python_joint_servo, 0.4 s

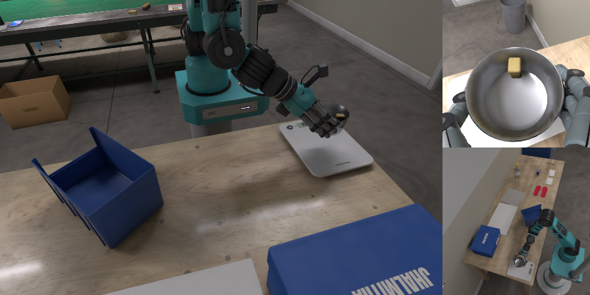R joints 2 35 135 -51 -4 16, 405 225 976, 21 77 -60, 97 -26 0, 79, tips 0 -49 121, 19 45 123, 0 45 123, -19 42 123. Camera 869 -121 1360, -74 13 -66, 22 97 -5
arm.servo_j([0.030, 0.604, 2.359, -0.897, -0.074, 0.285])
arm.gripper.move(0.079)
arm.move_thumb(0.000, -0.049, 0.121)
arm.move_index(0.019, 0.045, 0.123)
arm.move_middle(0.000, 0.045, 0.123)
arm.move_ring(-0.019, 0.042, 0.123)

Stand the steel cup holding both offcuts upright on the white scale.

arm.servo_j([-0.004, 0.735, 2.353, -0.923, -0.170, 0.189])
arm.gripper.move(0.064)
arm.move_thumb(0.000, -0.031, 0.122)
arm.move_index(0.019, 0.033, 0.123)
arm.move_middle(0.000, 0.033, 0.123)
arm.move_ring(-0.019, 0.033, 0.123)
